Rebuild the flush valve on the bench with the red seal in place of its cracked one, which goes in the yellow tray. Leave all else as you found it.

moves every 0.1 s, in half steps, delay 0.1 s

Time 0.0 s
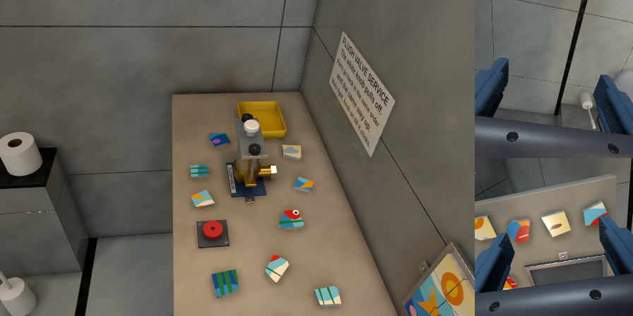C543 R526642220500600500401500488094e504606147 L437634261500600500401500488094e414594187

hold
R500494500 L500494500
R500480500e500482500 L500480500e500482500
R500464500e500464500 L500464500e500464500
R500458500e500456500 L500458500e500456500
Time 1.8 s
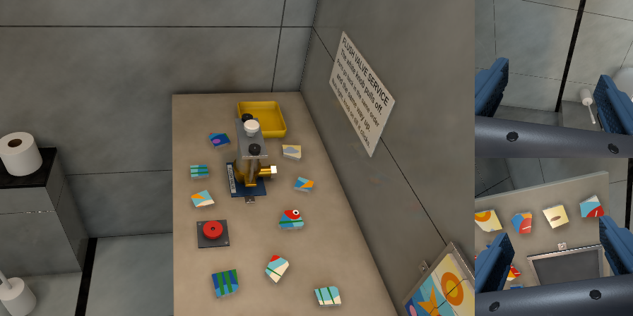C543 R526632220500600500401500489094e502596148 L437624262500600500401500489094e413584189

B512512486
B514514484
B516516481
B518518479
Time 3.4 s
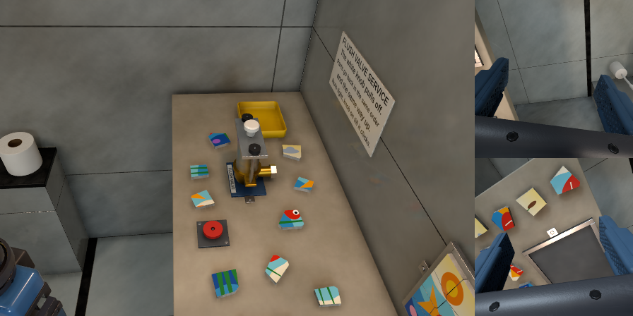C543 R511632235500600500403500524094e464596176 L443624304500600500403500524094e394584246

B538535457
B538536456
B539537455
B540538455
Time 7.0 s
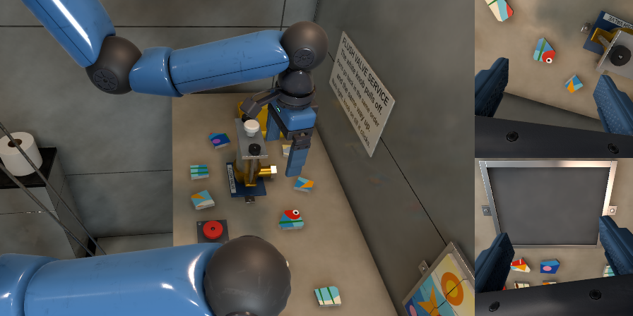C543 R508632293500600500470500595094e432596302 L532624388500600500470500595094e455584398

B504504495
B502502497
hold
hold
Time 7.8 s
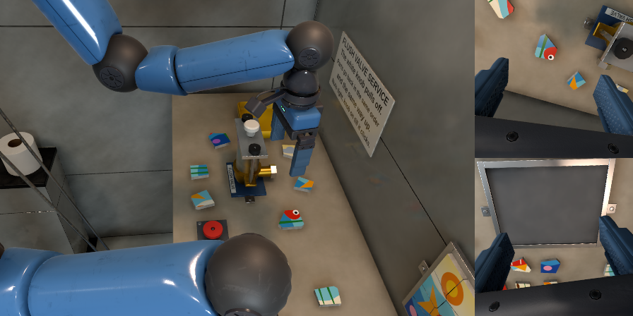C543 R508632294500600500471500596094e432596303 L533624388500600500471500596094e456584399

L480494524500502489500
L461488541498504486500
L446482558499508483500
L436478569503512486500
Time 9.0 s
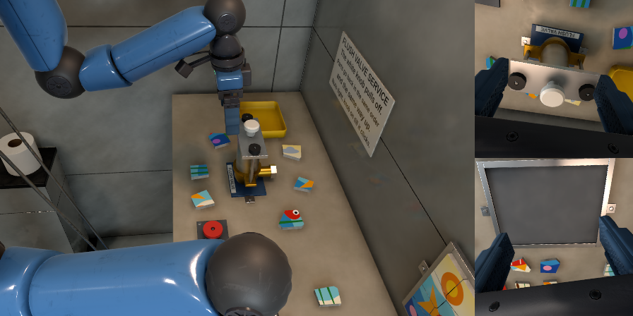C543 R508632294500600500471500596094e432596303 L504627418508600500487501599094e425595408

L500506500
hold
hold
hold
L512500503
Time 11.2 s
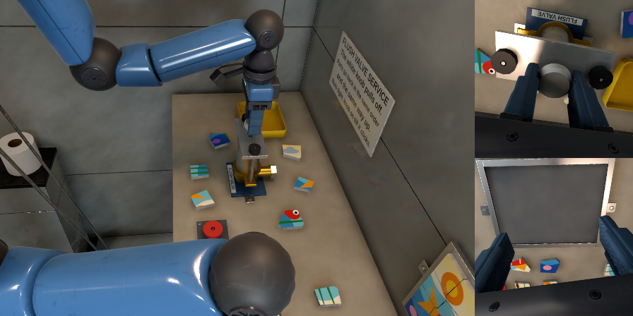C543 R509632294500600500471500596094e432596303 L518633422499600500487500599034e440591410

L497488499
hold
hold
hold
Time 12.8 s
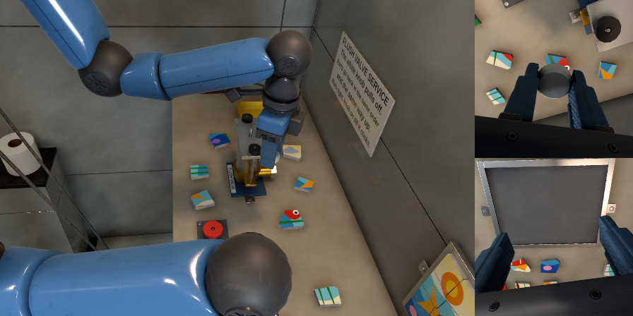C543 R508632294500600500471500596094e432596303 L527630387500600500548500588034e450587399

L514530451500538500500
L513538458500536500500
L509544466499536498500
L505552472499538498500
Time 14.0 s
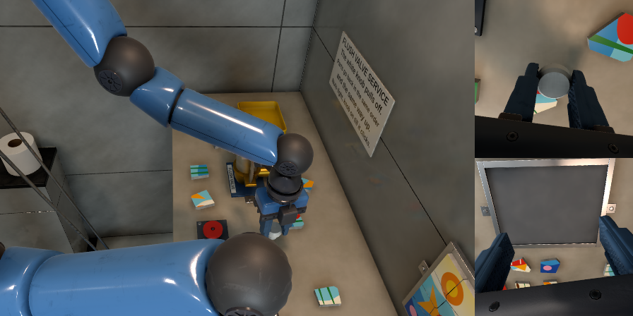C543 R508632294500600500471500596094e432596303 L531669372499600500596501527034e459581392

L499524498500504500514
L498510501500500500500
L498504501
hold
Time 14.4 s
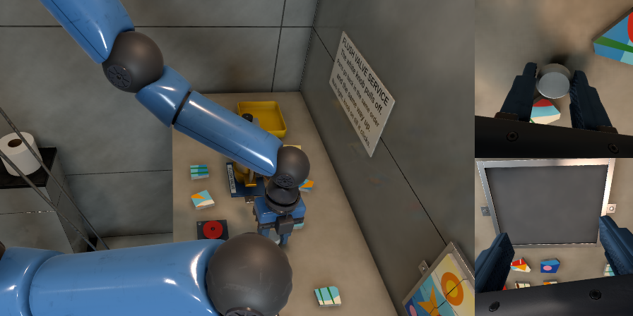C543 R508632294500600500471500596094e432596303 L531674372500600500597500524048e463578391

hold
hold
hold
L501484502
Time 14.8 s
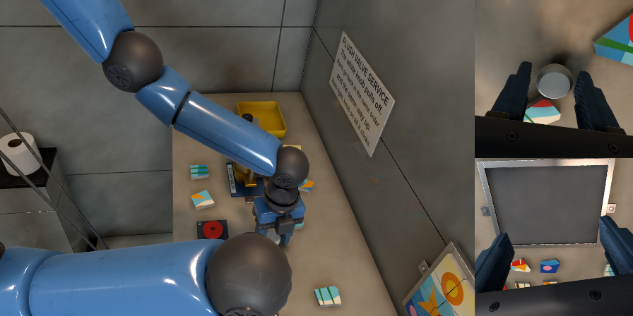C543 R508632294500600500471500596094e432596303 L531674372500600500597500524048e463578391

L500464504500500500492
L495442519500502500500
L490422537
L487414551500502500500
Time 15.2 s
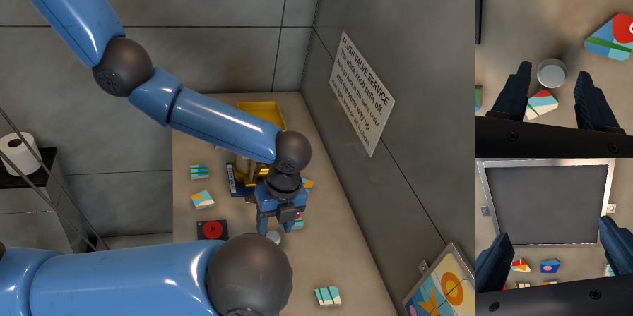C543 R508632294500600500471500596094e432596303 L531665375500600500597500523048e458582393

L484414559
L485414561501502502500
L485416563501504502500
L483422568501504502500
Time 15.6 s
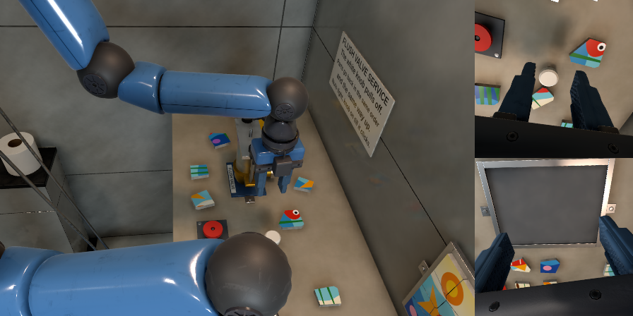C543 R508632294500600500471500596094e432596303 L527645387500600500598500521040e449588399

L483426572501504502500
L481438582
L478454592500502500500
L476478597500504500500
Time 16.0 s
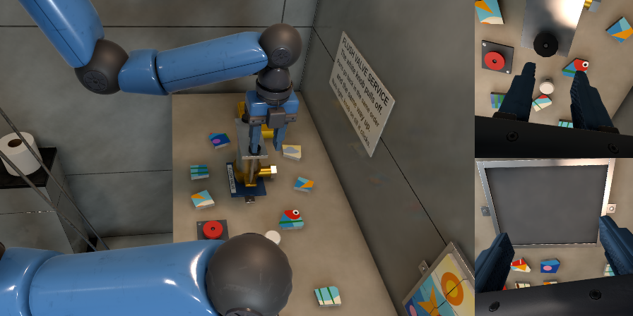C543 R508632294500600500471500596094e432596303 L523630407500600500598500519040e445590406

L475500600501504502500
L475518600501504502500
L479530594
L483536572
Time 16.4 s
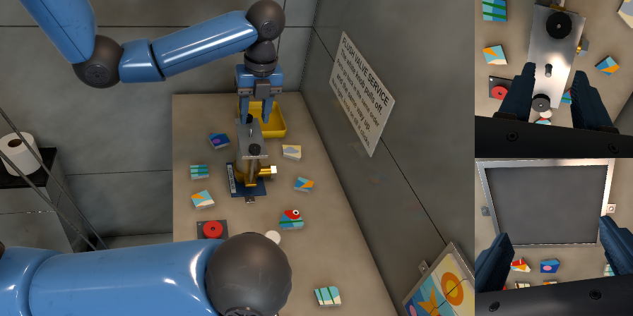C543 R508632294500600500471500596094e432596303 L518632426500600499599500516040e442591411

L486536549502502499500
L493528525
L499520507502500499475
L500510500
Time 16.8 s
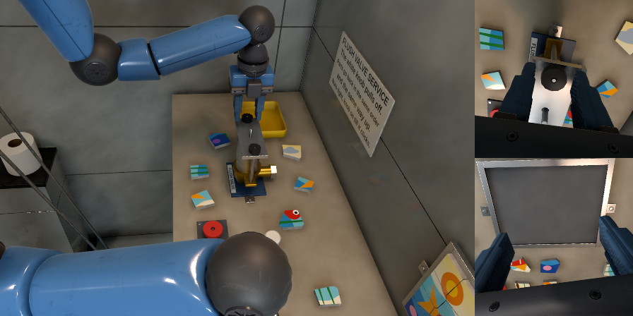C543 R508632294500600500471500596094e432596303 L516639435500600500599500515040e440591414

L501504497500500500500
L502500499
hold
hold
hold
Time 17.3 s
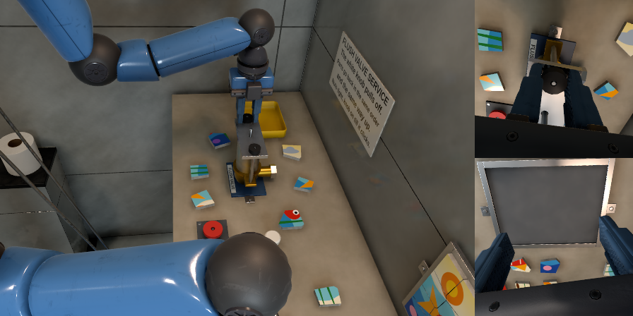C543 R508632294500600500471500596094e432596303 L516640435500600500599500515026e439591414

hold
L500500500500478500500
L500500500500450500500
L500500500500422500500
L500500500500402500500
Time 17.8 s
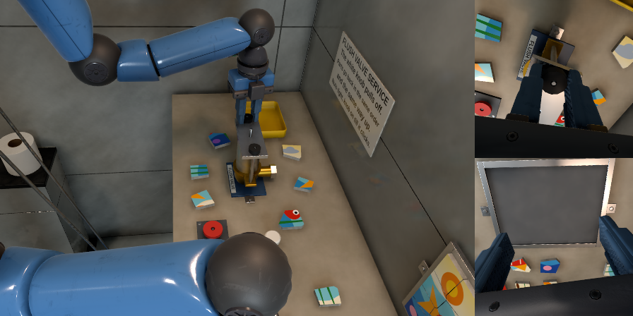C543 R508632294500600500471500596094e432596303 L516640435500600500592500540026e439591414

L500500500500392500500
L500500500500392500500
L500500500500392500500
L500500500500390500500
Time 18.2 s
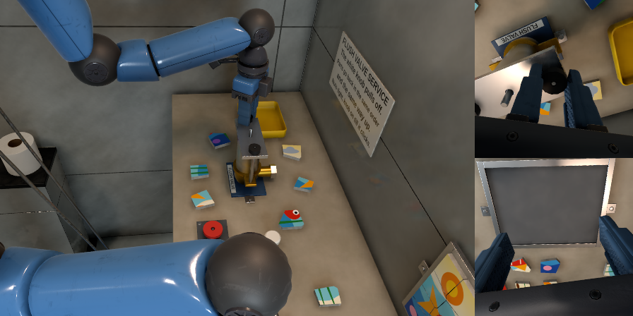C543 R508632294500600500471500596094e432596303 L516640435500600500524500597026e439591414

L500500500500390500500
L500500500500392500500
L500500500500392500500
L500500500500390500500
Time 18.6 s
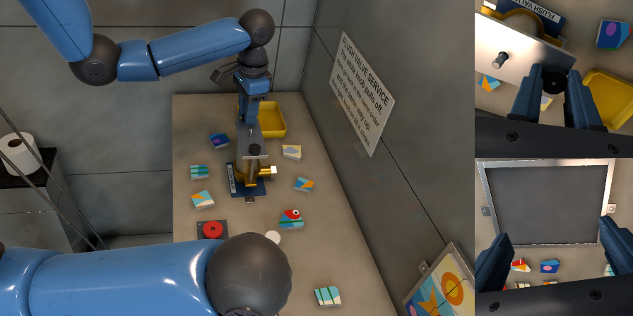C543 R508632294500600500471500596094e432596303 L516640435500600500444500583026e439591414

L500500500500390500500
L500500500500392500500
L500500500500392500500
L500500500500390500500
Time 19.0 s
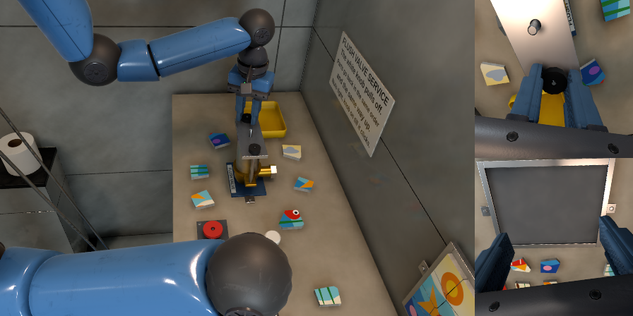C543 R508632294500600500471500596094e432596303 L516640435500600500403500525026e439591414

L500500500500390500500
L500500500500392500500
L500500500500392500500
L500500500500390500500
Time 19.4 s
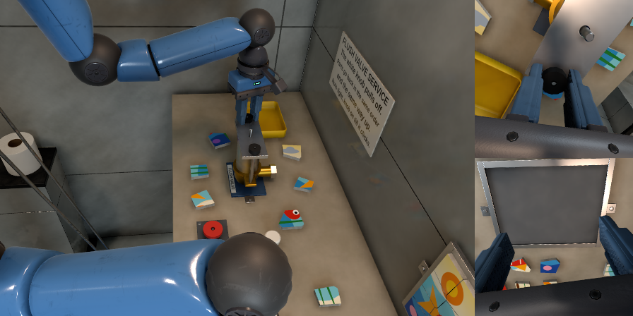C543 R508632294500600500471500596094e432596303 L516639435500600500416500445026e440591414

L500500500500392500500
L500500500500396500500
L500500500500414500500
L500500500500438500510
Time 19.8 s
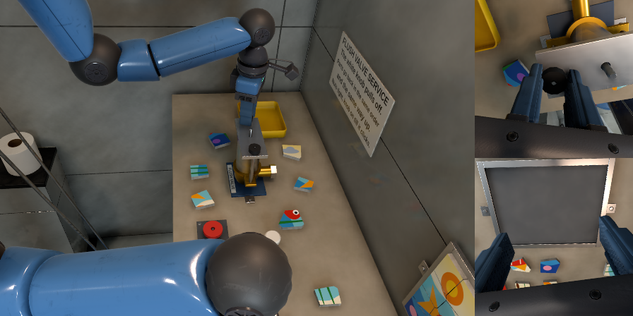C543 R508632294500600500471500596094e432596303 L516639435500600500481500402026e440591414

L500500500500462500500
L500500500500480500500
hold
hold
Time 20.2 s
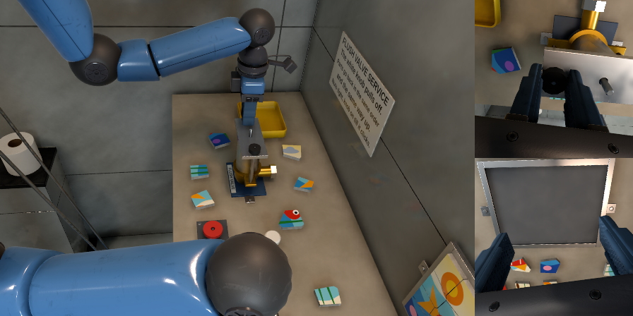C543 R508632294500600500471500596094e432596303 L516639435500600500507500400035e440591414

hold
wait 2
L500498500500522500500
L500498500500550500500
L500500500500576500500
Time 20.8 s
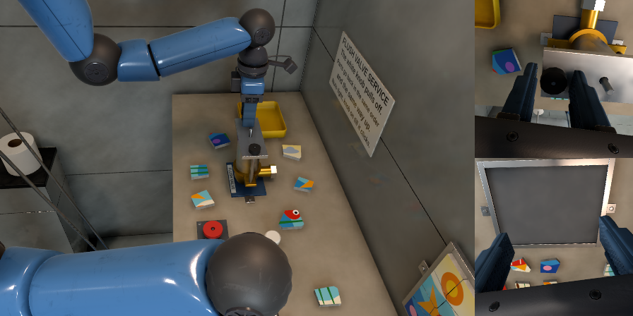C543 R508632294500600500471500596094e432596303 L516639435500600500494500400036e440591414

L500500500500598500500
L500500500500606500500
L500500500500608500500
L499500498500608500500
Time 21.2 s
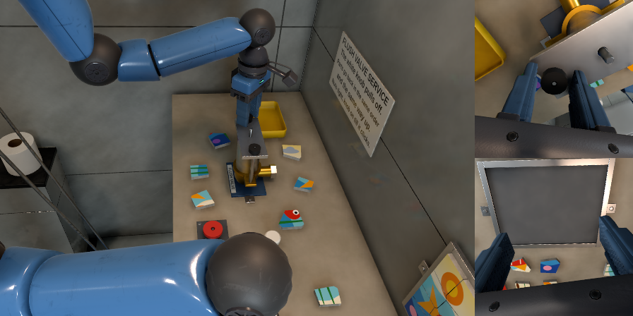C543 R508632294500600500471500596094e432596303 L516640435500600500429500430036e440591414

L499498498500608500500
L498498501500608500500
L500500500500608500500
L500500500500608500500
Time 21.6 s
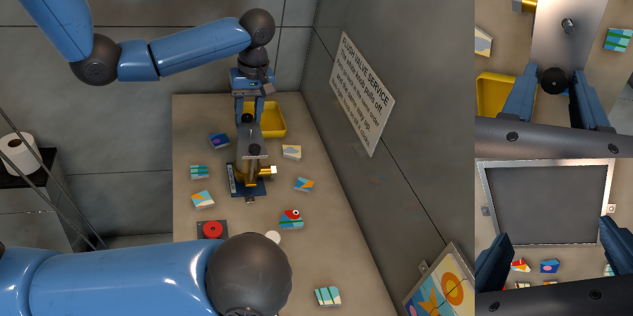C543 R508632294500600500471500596094e432596303 L516639435500600500400500505036e440591414

L500500500500608500500
L500500500500608500500
L500500500500610500500
L500498500500610500500
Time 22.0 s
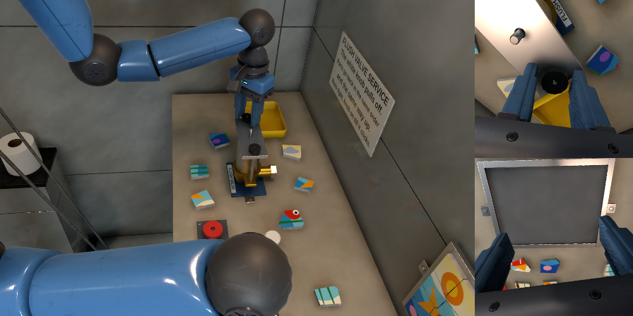C543 R508632294500600500471500596094e432596303 L516640435500600500429500570036e440591414

L500498500500608500500
L500500500500608500500
L498500501500608500500
L500500500500608500500
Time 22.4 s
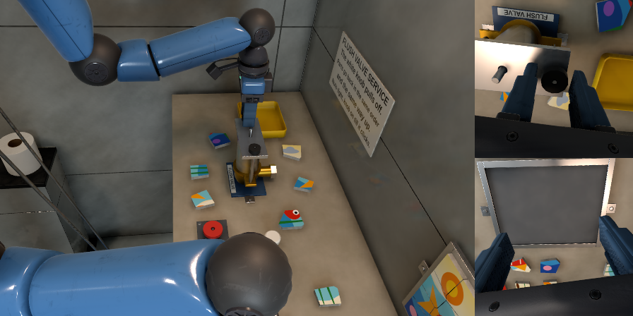C543 R508632294500600500471500596094e432596303 L516640435500600500505500600036e440591414

L500500500500608500500
L500498500500608500500
L500498500500608500500
L500500500500608500500
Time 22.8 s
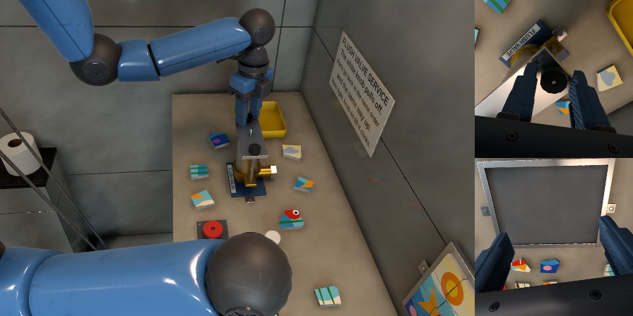C543 R508632294500600500471500596094e432596303 L516639435500600500577500564036e440591414

L500500500500608500500
L500500500500608500500
L500500500500610500500
L498500501500610500500
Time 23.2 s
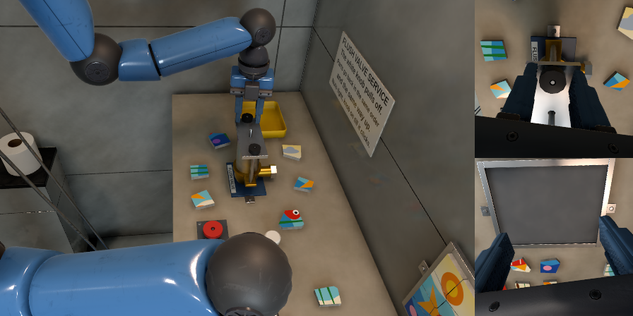C543 R508632294500600500471500596094e432596303 L516640435499600500597501477036e440591414

L498498501500604500500
L499500498499584498500
L499500498499562498479
L500500500500538500500
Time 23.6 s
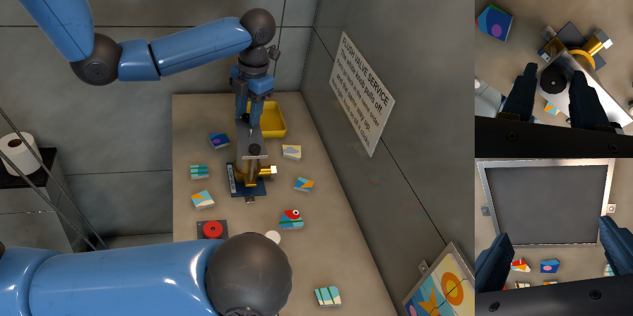C543 R508632294500600500471500596094e432596303 L516640435500600500563500422036e440591414

hold
L500498500500484500500
L500498500500454500500
L500498500500424500500
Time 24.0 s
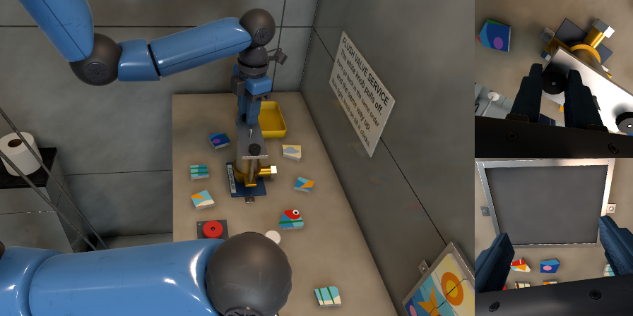C543 R508632294500600500471500596094e432596303 L516640435500600500554500416027e440591414

L500498500500402500500
L500498500500394500500
L502498499500392500500
L502498499500392500500
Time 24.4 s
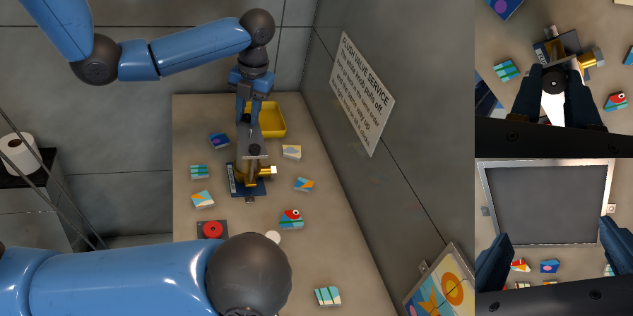C543 R508632294500600500471500596094e432596303 L516640435500600500595500469026e440591414

L502498499500392500500
L502498499500392500500
L502498499500392500500
L502498499500392500500
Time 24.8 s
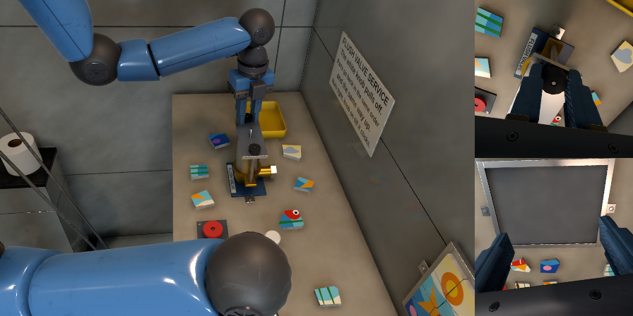C543 R508632294500600500471500596094e432596303 L516640435500600500582500557026e439591414

L502498499501392502500
L502498499501390502500
L502498499500390500500
L502498499500392500500
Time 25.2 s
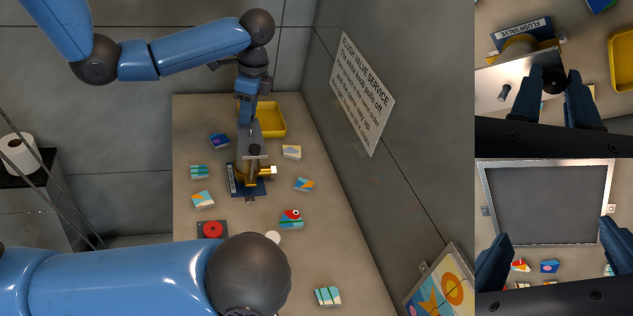C543 R508632294500600500471500596094e432596303 L516639435500600500523500597026e440591414

L502498499500392500500
L502498499500392500500
L502498499500392500500
L502498499500392500500
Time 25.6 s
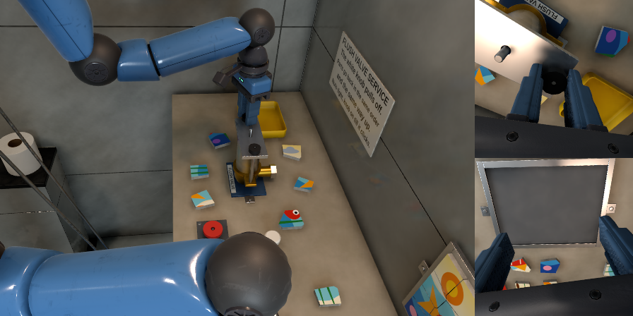C543 R508632294500600500471500596094e432596303 L516639435500600500435500576026e440591414

L502498499500392500500
L502498499501392502500
L502498499501390502500
L500498500500390500500
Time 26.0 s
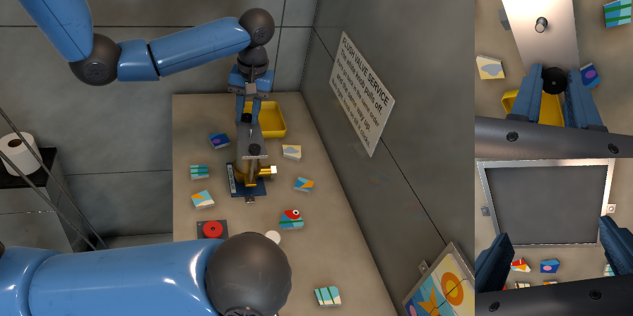C543 R508632294500600500471500596094e432596303 L516639435500600500401500514026e440591414

L500498500501392502500
L500498500501392502500
L500498500500392500500
L500498500500392500500
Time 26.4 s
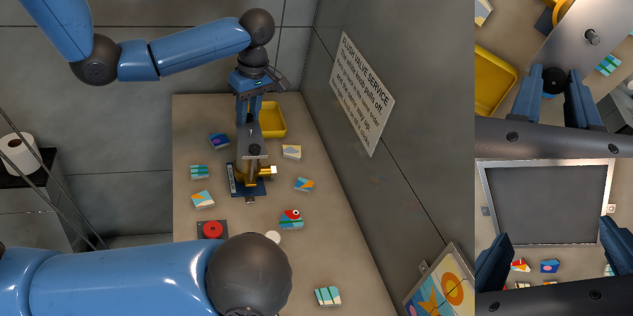C543 R508632294500600500471500596094e432596303 L516639435500600500430500429026e440591414

L500498500500396500500
L500498500500414500500
L500498500500438500510
L500498500500462500500
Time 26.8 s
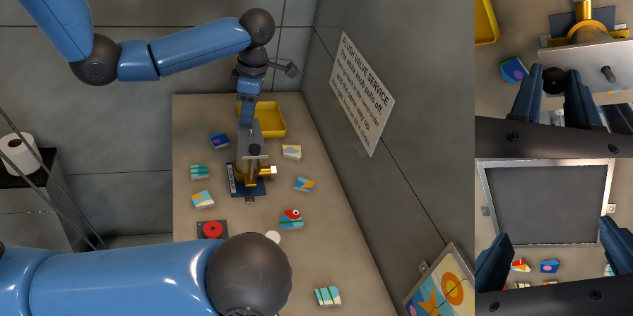C543 R508632294500600500471500596094e432596303 L516639435500600500493500400026e440591414

L500498500500482500500
L500498500500492500500
hold
hold
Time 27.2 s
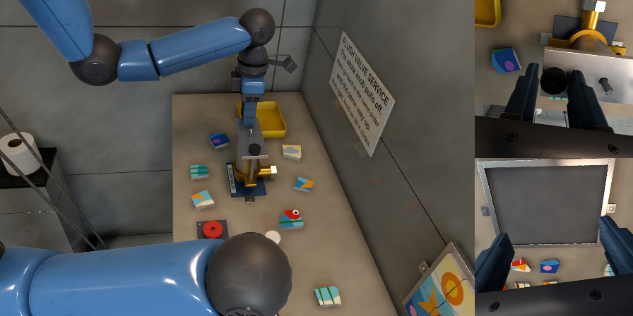C543 R508632294500600500471500596094e432596303 L516639435500600500507500400036e440591414

hold
hold
L500500500500524500500
L499500498500550500500
L499500498500576500500
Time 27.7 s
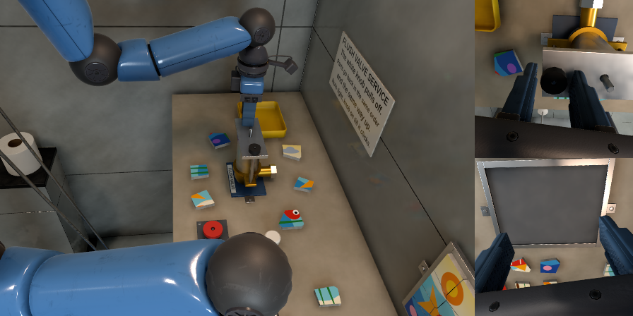C543 R508632294500600500471500596094e432596303 L516639435500600500488500401036e440591414

L500500500500598500500
L500498500500606500500
L500498500500608500500
L500500500500608500500
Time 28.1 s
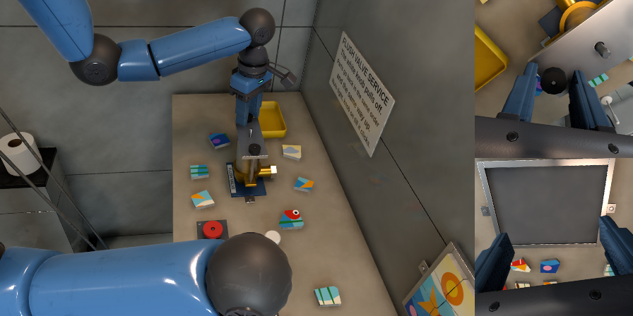C543 R508632294500600500471500596094e432596303 L516639435500600500422500438036e440591414

L500500500500608500500
L500500500500610500500
L500500500500608500500
L498500501500608500500
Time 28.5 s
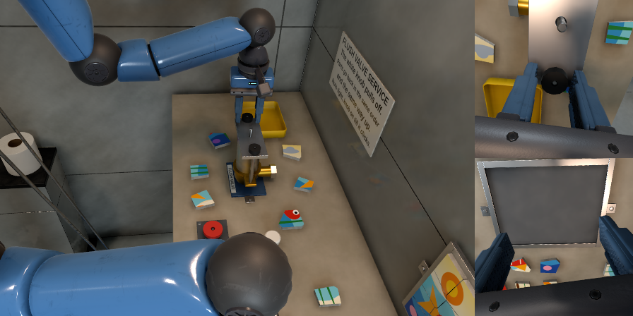C543 R508632294500600500471500596094e432596303 L516639435500600500400500506036e440591414

L498498501500608500500
L500498500500608500500
L500500500500608500500
L500500500500608500500
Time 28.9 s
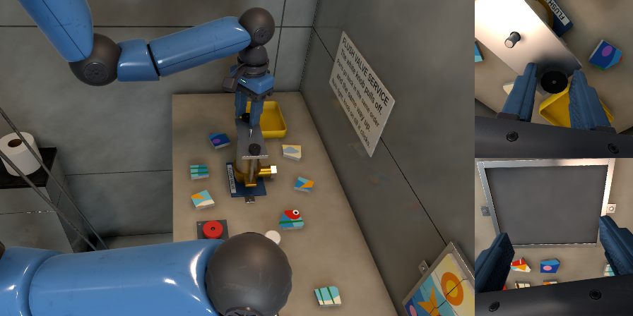C543 R508632294500600500471500596094e432596303 L516639435500600500445500584036e440591414

L500500500500608500500
L500500500500608500500
L500498500500608500500
L500498500500610500500
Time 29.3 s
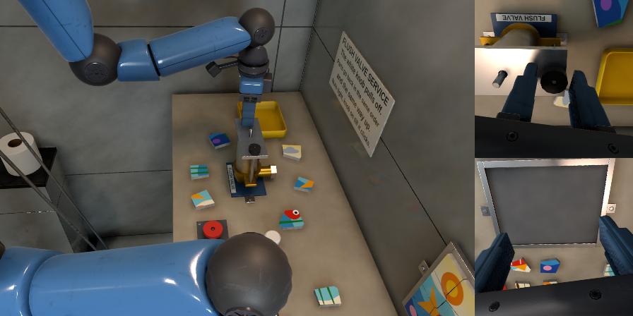C543 R508632294500600500471500596094e432596303 L516639435500600500514500599036e440591414

L500500500500610500500
L500500500500608500500
L500498500500608500500
L500500500500608500500
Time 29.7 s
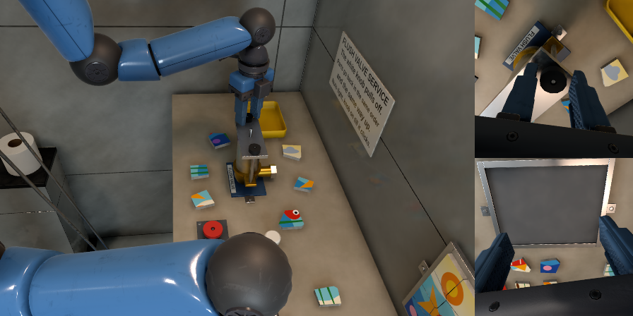C543 R508632294500600500471500596094e432596303 L516639435500600499583500556036e440591414

L500500500500608500500
L499500498500608500500
L499500498500608500500
L498500501500608500500
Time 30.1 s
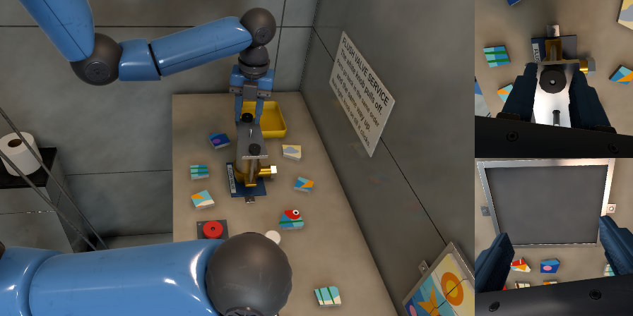C543 R508632294500600500471500596094e432596303 L516639435499600500597501476036e440591414

L498498501499604498500
L500498500499586498500
L500500500500562500479
L500500500500538500500
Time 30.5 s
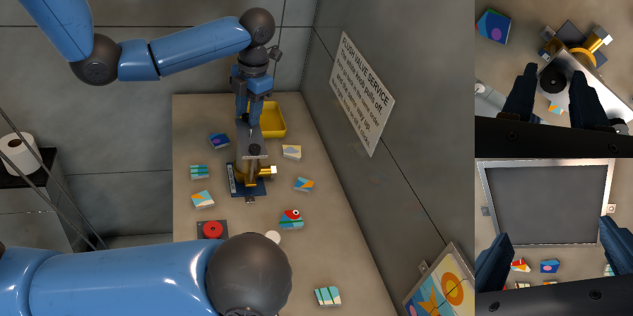C543 R508632294500600500471500596094e432596303 L516639435500600500559500419036e440591414

hold
L500500500500484500500
L500500500500454500500
L500500500500424500500
